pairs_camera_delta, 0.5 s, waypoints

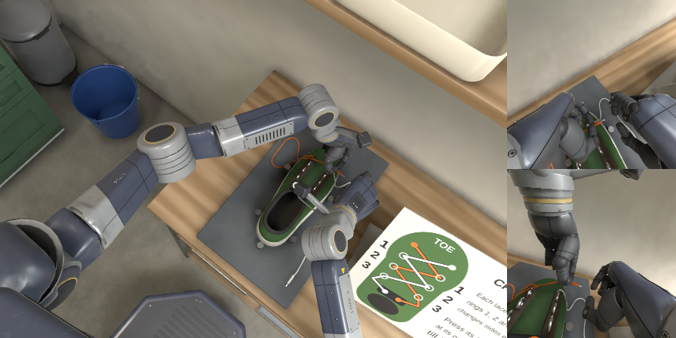R 226 42 964, 6 -8 100, 78 -62 -10, 5, tips 18 33 107, 18 61 108, 7 43 74, -10 40 66, -21 39 60. L 196 3 978, -8 79 61, -69 40 -60, 0, tips 18 -37 106, 19 -53 108, 7 -45 63, -10 -43 56, -22 -41 51. Base. Camera 1011, 6 -37 -93

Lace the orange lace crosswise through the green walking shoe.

R: position x=-22 y=-13 z=+1 rotation rx=+11.7 ry=-11.4 rz=-5.3 grip=-1 thumb thumb_x=+0 thumb_y=+0 thumb_z=+0 index index_x=+0 index_y=+0 index_z=+0 middle middle_x=+0 middle_y=+0 middle_z=+0 ring ring_x=+0 ring_y=+0 ring_z=+0 little little_x=+0 little_y=+0 little_z=+0 | L: position x=-20 y=-35 z=-12 rotation rx=+6.1 ry=-3.7 rz=+6.2 thumb thumb_x=+1 thumb_y=-4 thumb_z=-2 index index_x=+1 index_y=+4 index_z=-2 middle middle_x=+0 middle_y=+0 middle_z=+0 ring ring_x=+0 ring_y=+0 ring_z=+0 little little_x=+1 little_y=+0 little_z=+0 | base forward=+0 left=+0 turn_left=+0.0
